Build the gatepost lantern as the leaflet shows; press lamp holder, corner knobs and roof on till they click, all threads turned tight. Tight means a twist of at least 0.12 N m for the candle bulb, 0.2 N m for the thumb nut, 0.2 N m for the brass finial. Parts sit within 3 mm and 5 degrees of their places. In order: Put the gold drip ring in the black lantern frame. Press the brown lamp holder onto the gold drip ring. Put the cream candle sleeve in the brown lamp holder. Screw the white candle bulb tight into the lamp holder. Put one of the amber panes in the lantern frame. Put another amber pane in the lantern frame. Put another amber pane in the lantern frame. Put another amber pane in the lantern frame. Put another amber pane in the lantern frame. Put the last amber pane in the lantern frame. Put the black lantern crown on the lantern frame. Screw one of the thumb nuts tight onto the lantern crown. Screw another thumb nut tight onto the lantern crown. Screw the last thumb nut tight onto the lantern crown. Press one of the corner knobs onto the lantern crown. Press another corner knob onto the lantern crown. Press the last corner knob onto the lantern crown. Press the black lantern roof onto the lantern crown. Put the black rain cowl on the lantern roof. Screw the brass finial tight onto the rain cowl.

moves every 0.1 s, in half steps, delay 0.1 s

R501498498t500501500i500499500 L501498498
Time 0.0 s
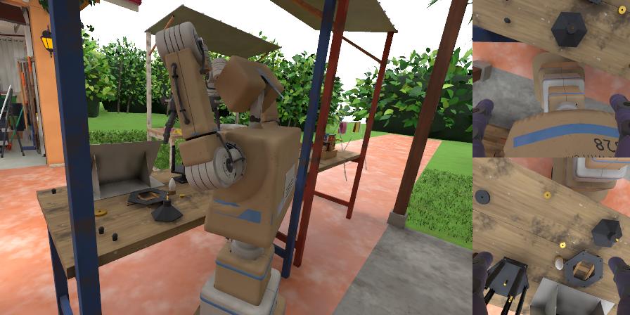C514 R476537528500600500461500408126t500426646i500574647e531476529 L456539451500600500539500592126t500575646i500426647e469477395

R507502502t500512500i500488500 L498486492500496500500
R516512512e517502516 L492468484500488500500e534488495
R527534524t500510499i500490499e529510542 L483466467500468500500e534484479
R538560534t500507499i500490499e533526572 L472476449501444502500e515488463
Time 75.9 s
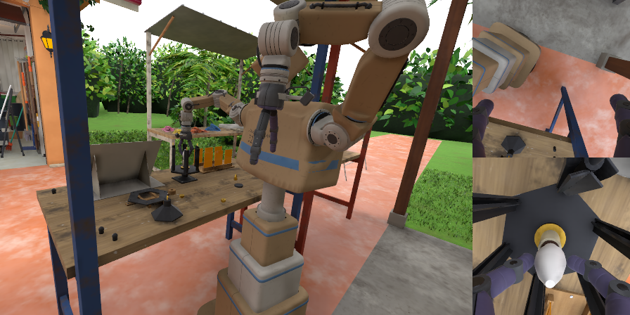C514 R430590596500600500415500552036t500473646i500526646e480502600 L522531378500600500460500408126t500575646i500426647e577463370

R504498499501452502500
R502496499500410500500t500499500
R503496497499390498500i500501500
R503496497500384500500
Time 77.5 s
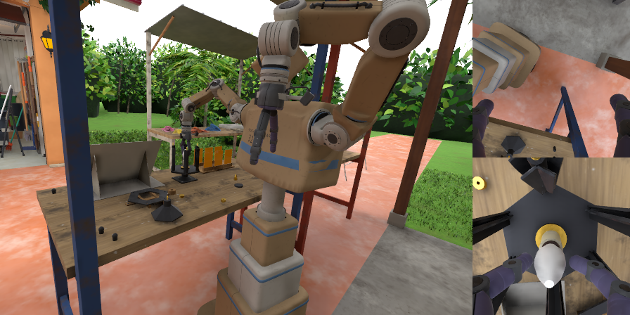C514 R431590596500600500571500430040t500471646i500528646e477488593 L522531378500600500460500408126t500575646i500426647e577462370

R502496501501386502500
R502496501498388501500
R502496499500386500500
R502498501500386500500e483482473
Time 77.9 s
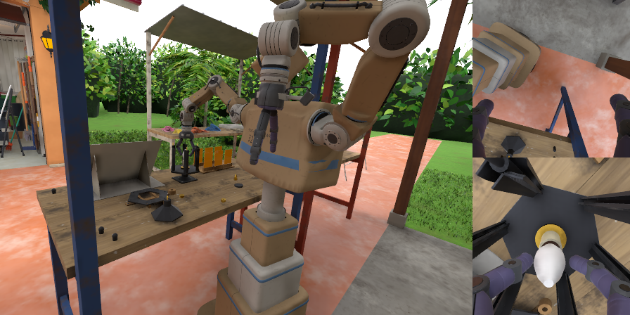C514 R431590596500600500600500507040t500471646i500528646e475484589 L522531378500600500460500408126t500575646i500426647e577462370

R502496501500384500500
R502496501500386500500
R502496499499388502500
R502496499498386501500t500504500i500496500
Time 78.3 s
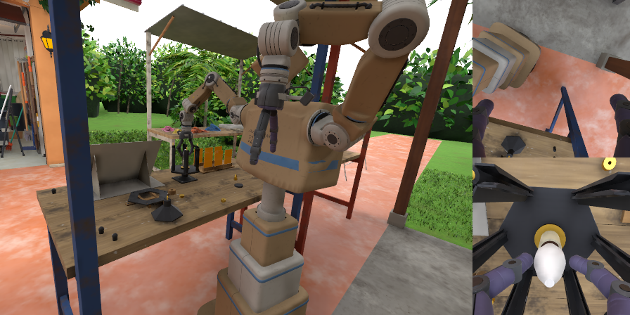C514 R431590596501600501561499580040t500471646i500528646e471480584 L522531378500600500460500408126t500575646i500426647e577463370

R502496499500388500500
R502496499501394502500t500504500
R502496499501434502500t500499500i500496500
R502496499500476500500t500502499
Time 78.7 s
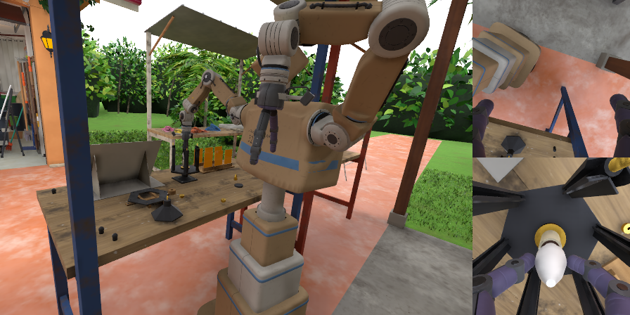C514 R431590596500600500482500598034t500475646i500525646e468478579 L522531378500600500460500408126t500575646i500426647e577463370

Rt500508498i500490497
Rt500513496i500483494
R502496499500508500500i500483494
R504496499500548500500t500513496i500482494
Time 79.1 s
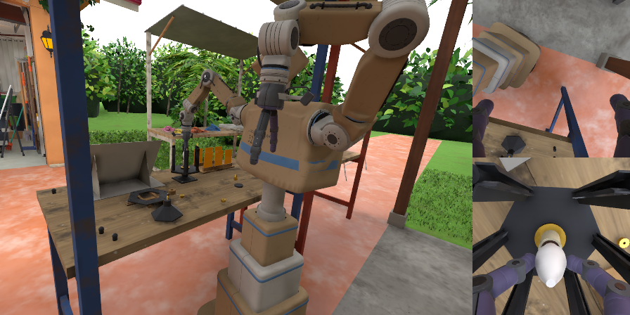C514 R431590596500600500472500596030t500476645i500523646e468478578 L522531378500600500460500408126t500575646i500426647e577463370

R504498501501592502500
R504498501501614502500
R504498499500614500500
R504498499500616500500
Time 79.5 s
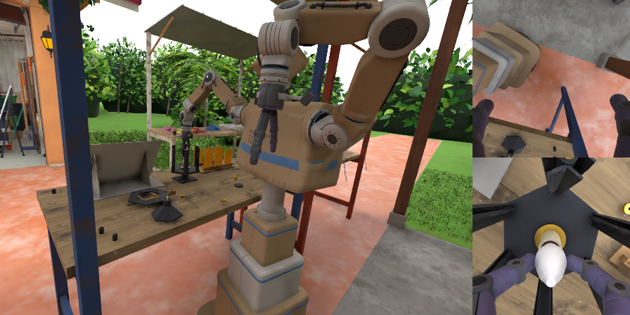C514 R431591596500600500528500596029t500476645i500522646e470479582 L522531378500600500460500408126t500575646i500426647e577463370

R504498499500616500500
R504498499500618500500
R504498499500614500500
R503498497500616500500
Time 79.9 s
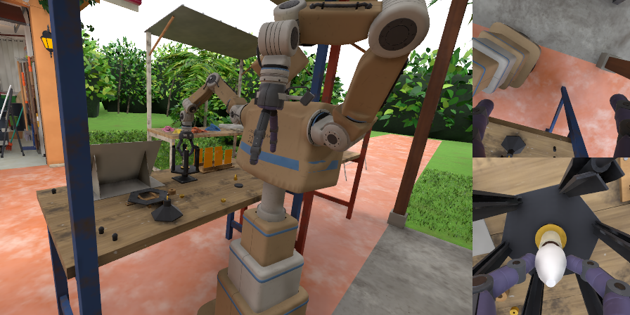C514 R431591596500600500591500542029t500476645i500522646e474482587 L522531378500600500460500408126t500575646i500426647e577463370

R503498497500616500500
R503498497500616500500
R503498497500614500500
R502498499500614500500
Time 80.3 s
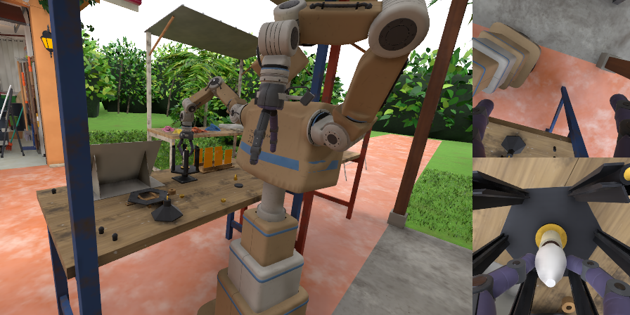C514 R431591596500600500590500457029t500476645i500522646e477486592 L522531378500600500460500408126t500575646i500426647e577463370

R502498499500616500500
R501498498500618500500
R501498498500614500500
R502498499500614500500
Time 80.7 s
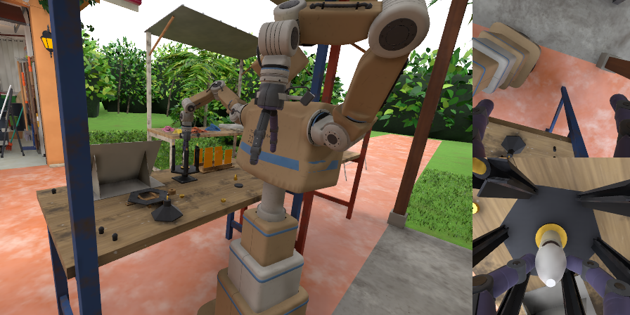C514 R431591595500600500526500403029t500476645i500522646e479491595 L522531378500600500460500408126t500575646i500426647e577463370

R502498499500618500500
R502498499500616500500
R502498499500614500500
R502498499500616500500
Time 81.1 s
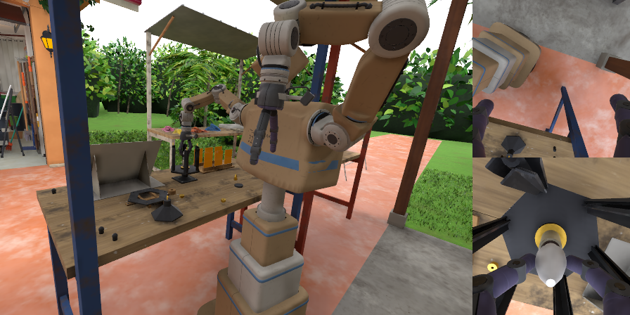C514 R431591595500600500436500424029t500476645i500522646e480497598 L522531378500600500460500408126t500575646i500426647e577463370

R502498501500616500500
R502498501501616502500
R504498501501618502500t500510497i500487496
R504498499498616501500t500503499i500495499
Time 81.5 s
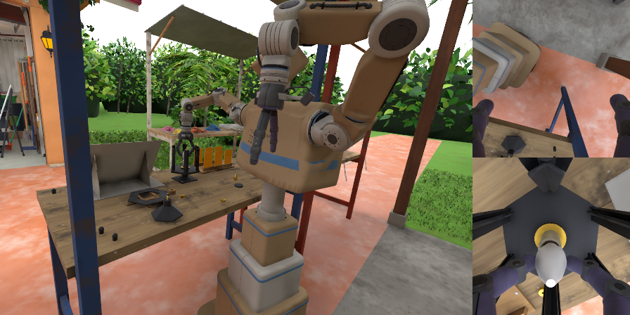C514 R430591596500600500401500489029t500476645i500522646e480499599 L522531378500600500460500408126t500575646i500426647e577463370

R504498499500606500500t500499500i500501500
R502496499500568500500t500497500i500503500
R502496499500526500500t500497500
hold
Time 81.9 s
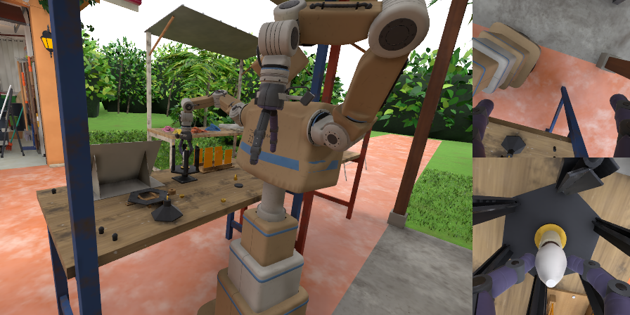C514 R431591596500600500418500557033t500474645i500524646e480502600 L522531378500600500460500408126t500575646i500426647e577463370

Ri500502500
R504496499500492500500i500502500
R504496499500454500500t500499500
R504498499501412502500i500502501
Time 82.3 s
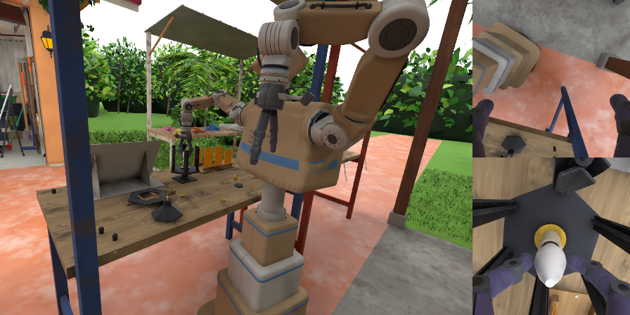C514 R431591596500600500418500557038t500472645i500527646e480502600 L522531378500600500460500408126t500575646i500426647e577463370

R502496499501394502500
R502496499500392500500
R503496497500390500500t500500501
R503496497500388500500
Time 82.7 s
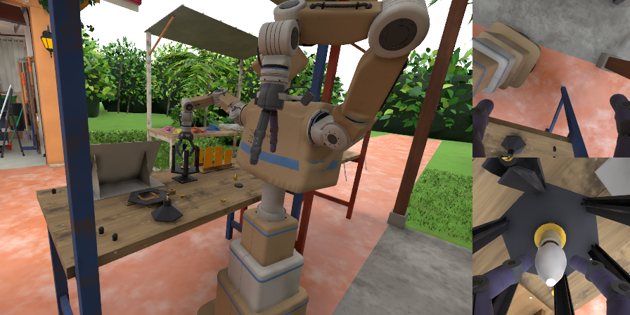C514 R430591596500600500401500488041t500471645i500529647e480499599 L522531378500600500460500408126t500575646i500426647e577463370

R504496499500388500500
R504498499500390500500
R504498499500388500500
R504496499500390500500
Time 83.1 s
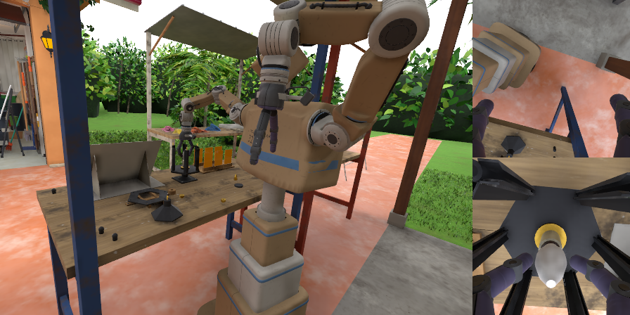C514 R431591595500600500442500419041t500471646i500529647e479496598 L522531378500600500460500408126t500575646i500426647e577463370

R506496498500388500500e492474486
R504496499501388502500
R504496499500388500500
R504496499500392500500
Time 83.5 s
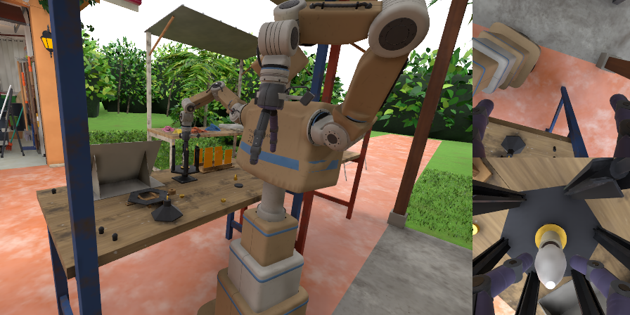C514 R431591595500600500522500402041t500471646i500529647e478491595 L522531378500600500460500408126t500575646i500426647e577463370

R504496501501390502500
R504496501500390500500
R504496501500390500500
R502496501501390502500
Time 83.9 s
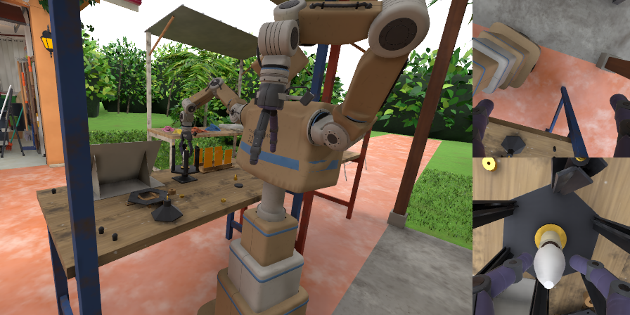C514 R431591596500600500586500450041t500471646i500529647e476487592 L522531378500600500460500408126t500575646i500426647e577463370

R504496499501388502500
R504496501500390500500t500506500i500494500
R502496501500390500500
R502496501500396500500t500501500i500494500
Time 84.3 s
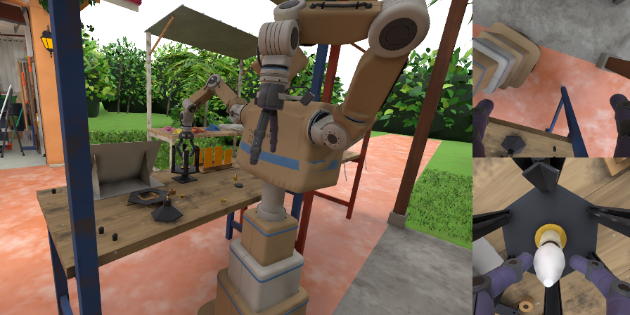C514 R431591596500600500596500529038t500473646i500527647e474483588 L522531378500600500460500408126t500575646i500426647e577463370

R504498499500436500500t500502499i500498499
Rt500513495i500484494
Rt500525490i500469486
Rt500532485i500459477
